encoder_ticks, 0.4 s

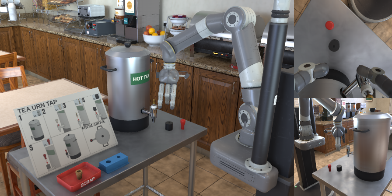R joints 17 18 22 103 -26 72 -146, 563 17 177, -3 3 -100, -67 74 4, 52, tips 0 -39 161, 30 124 158, 0 37 164, -30 124 157. Torso joints 674. Camera -553 1044 759, 73 -58 -35, -62 -78 0
2241,2253,2293,3223,1756,2870,389,52,0,-39,161,30,124,158,0,37,164,-30,124,157,674

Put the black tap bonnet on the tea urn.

2264,2329,2302,3258,1737,2730,280,53,0,-39,162,30,126,156,0,37,164,-30,124,157,674
